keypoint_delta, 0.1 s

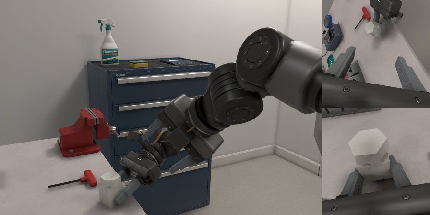R -120 414 694, -66 47 -58, -66 0 75, 43. L 1 240 565, -53 67 52, 64 72 -27, 74. Camera 435, 0 26 97, 100 0 0

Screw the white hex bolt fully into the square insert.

R500500499521500477480500524 L500500500500500499500500499
